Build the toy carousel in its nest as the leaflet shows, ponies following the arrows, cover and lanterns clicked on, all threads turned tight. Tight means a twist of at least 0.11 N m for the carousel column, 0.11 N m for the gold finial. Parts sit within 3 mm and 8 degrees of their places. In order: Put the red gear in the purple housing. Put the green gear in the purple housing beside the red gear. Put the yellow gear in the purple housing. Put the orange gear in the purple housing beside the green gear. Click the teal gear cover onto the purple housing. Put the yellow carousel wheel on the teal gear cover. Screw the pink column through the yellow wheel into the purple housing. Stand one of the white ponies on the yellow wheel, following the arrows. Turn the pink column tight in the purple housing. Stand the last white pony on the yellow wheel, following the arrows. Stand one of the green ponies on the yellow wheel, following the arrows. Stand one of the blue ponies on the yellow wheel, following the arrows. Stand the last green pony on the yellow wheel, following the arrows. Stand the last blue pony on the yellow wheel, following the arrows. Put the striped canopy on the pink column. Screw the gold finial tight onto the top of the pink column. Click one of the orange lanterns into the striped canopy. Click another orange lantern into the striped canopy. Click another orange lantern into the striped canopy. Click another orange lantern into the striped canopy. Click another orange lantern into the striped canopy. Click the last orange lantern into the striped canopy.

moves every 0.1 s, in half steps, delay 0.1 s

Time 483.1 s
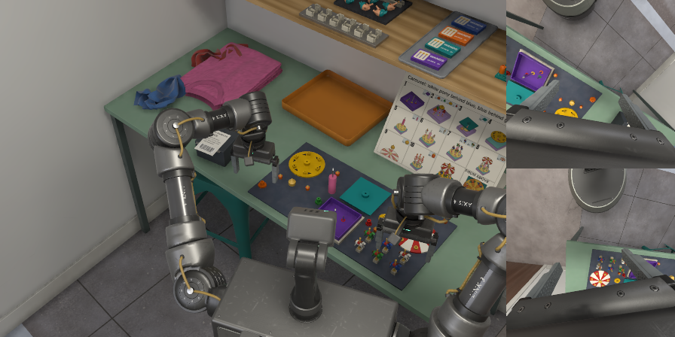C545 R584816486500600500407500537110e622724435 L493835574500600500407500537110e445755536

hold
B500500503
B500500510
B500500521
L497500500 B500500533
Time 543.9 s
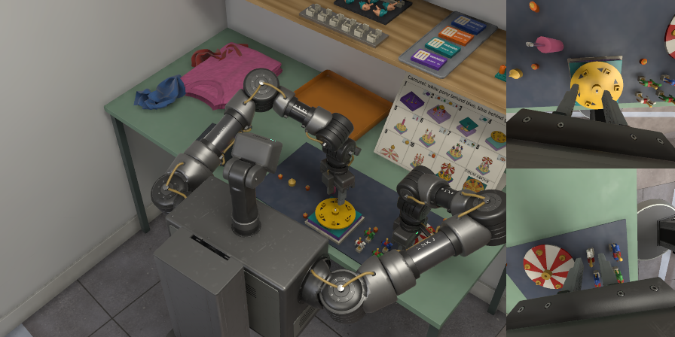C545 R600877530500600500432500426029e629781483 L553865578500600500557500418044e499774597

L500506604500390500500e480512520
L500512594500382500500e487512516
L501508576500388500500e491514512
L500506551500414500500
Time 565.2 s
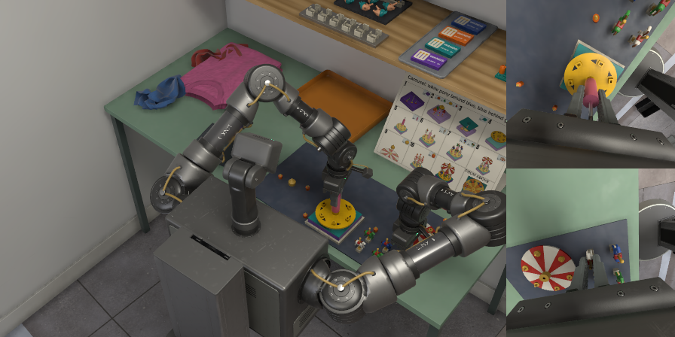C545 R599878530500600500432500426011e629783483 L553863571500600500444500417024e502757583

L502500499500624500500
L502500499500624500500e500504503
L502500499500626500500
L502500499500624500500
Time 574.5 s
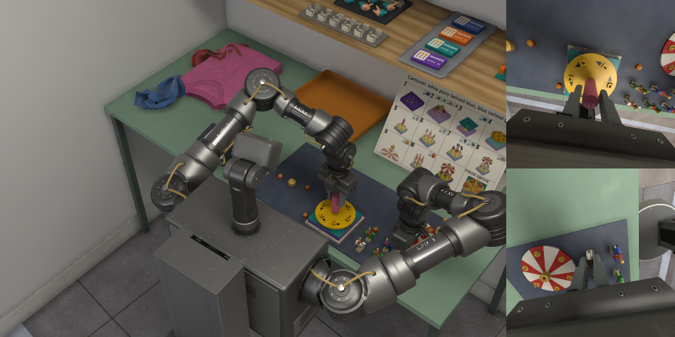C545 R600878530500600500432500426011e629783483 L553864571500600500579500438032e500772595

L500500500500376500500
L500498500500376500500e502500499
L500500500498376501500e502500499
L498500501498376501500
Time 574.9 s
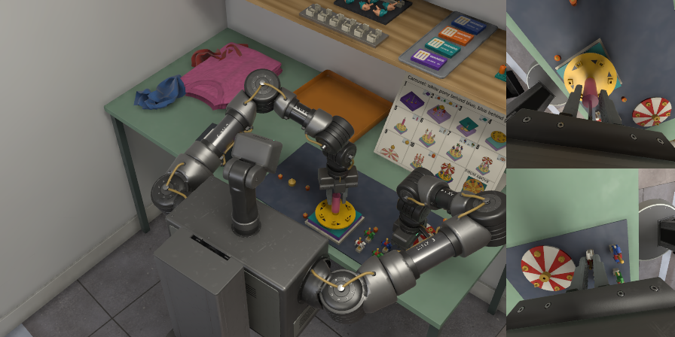C545 R600878530500600500432500426011e629783483 L553864571500600500599499516032e500774596

L499500498500376500500e500494497
L500500500500376500500e500496497
L500498500500402500468
L498500501500444500500
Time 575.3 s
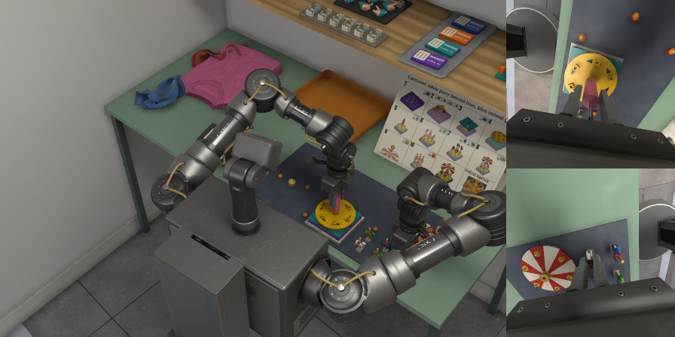C545 R600878530500600500432500426011e629783483 L553864571500600500555500584032e501773595

hold
hold
L500500500500526500500
L500500500500570500500
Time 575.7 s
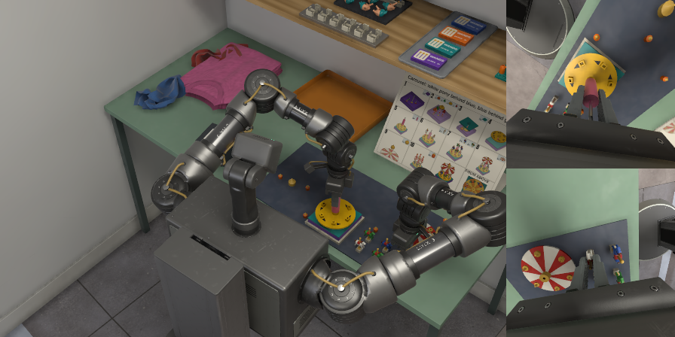C545 R600878530500600500432500426011e629783483 L553864571500600500533500595024e500774596

L500500500500608500500
L500500500500622500500e502474486
L500500500500622500500
L500500500500622500500
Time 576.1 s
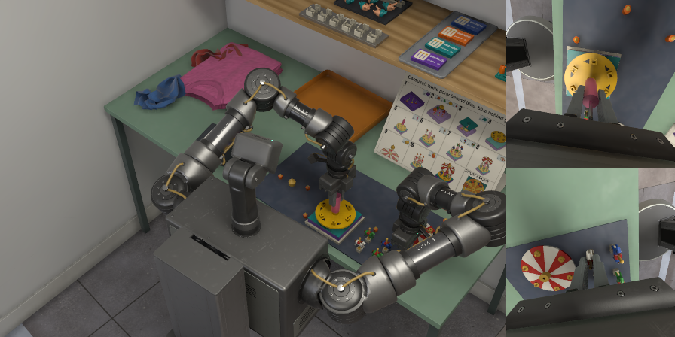C545 R599878530500600500432500426011e629783483 L553864571500600500580500560024e500771594

L500500500500624500500e501472482
L500500500500624500500
L500502500500626500500
L500502500500624500500
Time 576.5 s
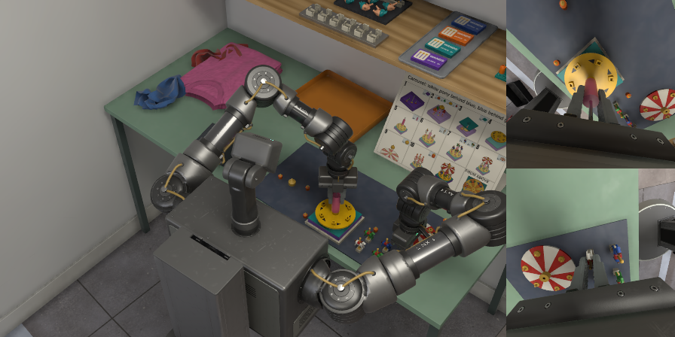C545 R599878530500600500432500426011e629783483 L553864571500600500598500481024e501766591

L501500502500624500500e502474480
L501500502500624500500
L501500502500624500500
L502502499500626500500e503476478
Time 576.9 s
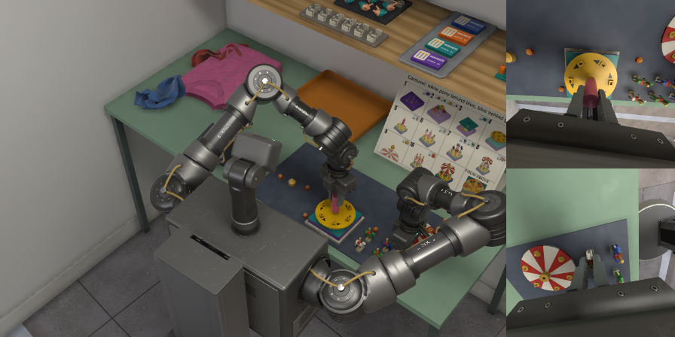C545 R599878530500600500432500426011e629783483 L553864571500600500553500415024e501761587

L502502499500624500500
L502500499500624500500e502488486
L502500499500622500500
L502502499500624500500e498500501
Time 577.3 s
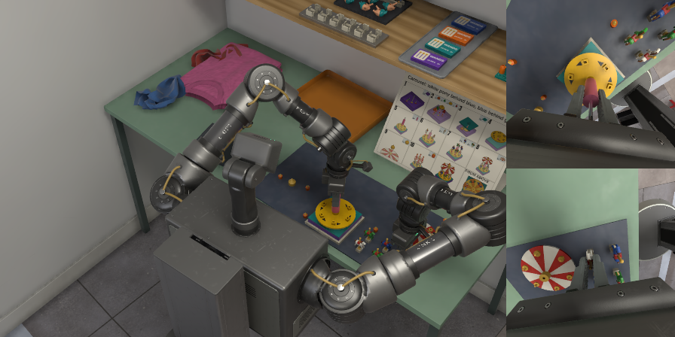C545 R599878530500600500432500426011e629783483 L553864571500600500473500404024e502757583

L502502499499624498500
L502502499499624498500e499504506
L500500497500624500500
L500500497500626500500e499504506
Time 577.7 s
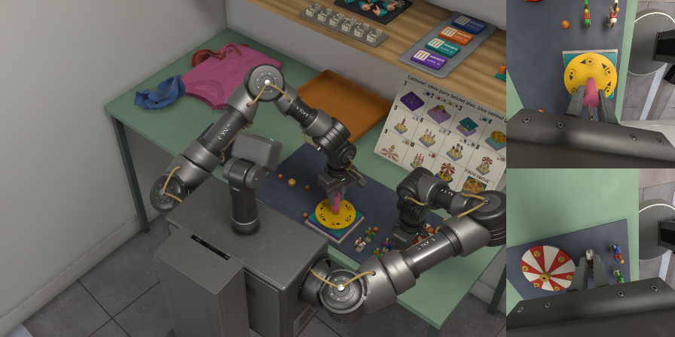C545 R599878530500600500432500426011e629783483 L553864571500600500411500455024e502757583

L500500497500624500500
L500502497498624501500
L500502497498600501500
L500500500500560500500
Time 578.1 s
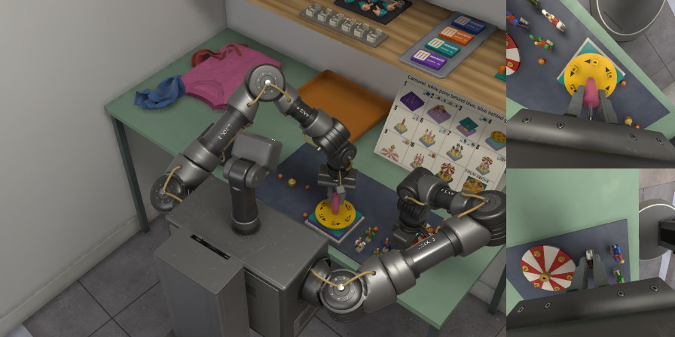C545 R599878530500600500432500426011e629783483 L553864571500600500406500534025e502756582

hold
L501500502
hold
hold
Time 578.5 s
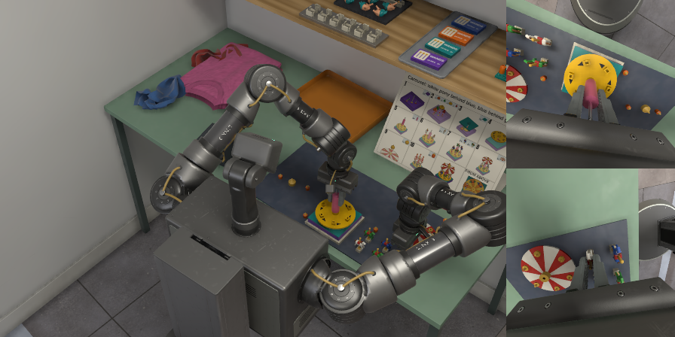C545 R599878530500600500432500426011e629783483 L553864571500600500418500557024e502755581

L501500502500502500510
hold
hold
hold
L499500498
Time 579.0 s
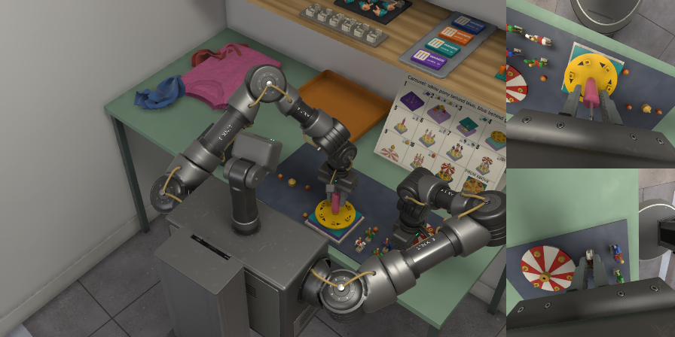C545 R600878530500600500432500426011e629783483 L553864571500600500418500557034e502755581

hold
hold
hold
L500488500
R500498500 L500474500
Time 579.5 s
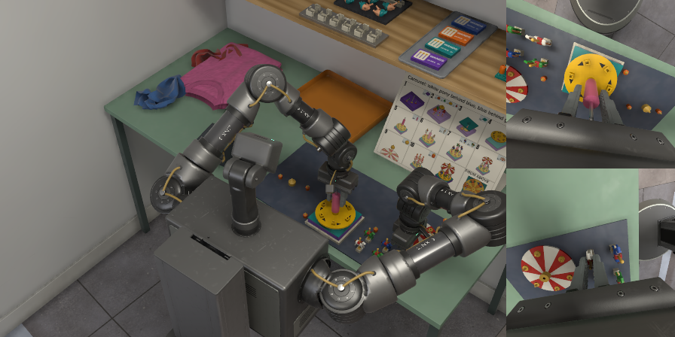C545 R600878530500600500432500426011e629783483 L553864571500600500418500557034e503755581

R500488500 L500446500
R500474500 L498424501
R497446502 L497404505500496500500
R491424507 L493400511500488500500
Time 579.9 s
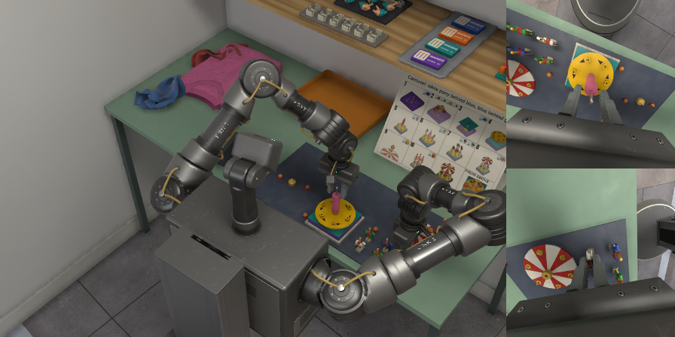C545 R600875530500600500432500426011e629781483 L553853571500600500418500557034e499750579

R473406521499492498500e472434509 L479420529500474500500
R454406539499480498500e458428531 L464452554500456500500
R428426564500458500500e445438559 L449490584500436500500
R409456582500434500500 L438516605500418500500
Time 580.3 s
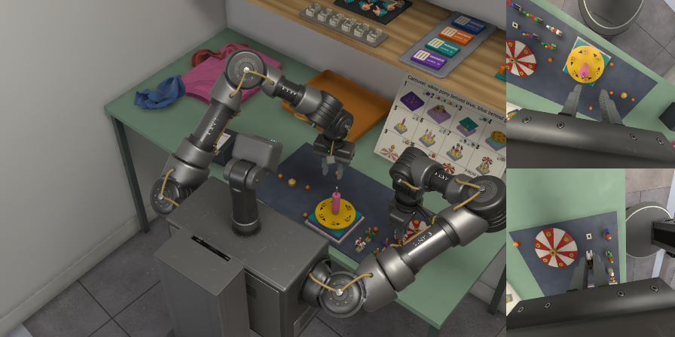C545 R594857534500600500439500421011e624770484 L548839578500600500408500539034e490742579

R396490592498408501500 L429532614500402500500e436542591
R395510593500390500500 L427534618500388500500e430556598
R401520588500380500500 L426534619500380500500e427568595
R413520576501380502500 L426532617500382500500e431560577
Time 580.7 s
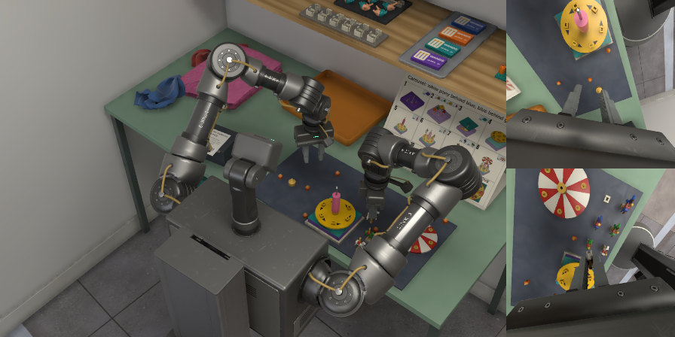C545 R574855552500600499497499400011e610764503 L535844600500600500404500472034e477748595

R432524559501388502500 L432528607501388502500
R453530540501404502500 L440524595501400502500
R478532520503430500500 L452522578501416502500
R492526509501456502500 L463518562500434500500
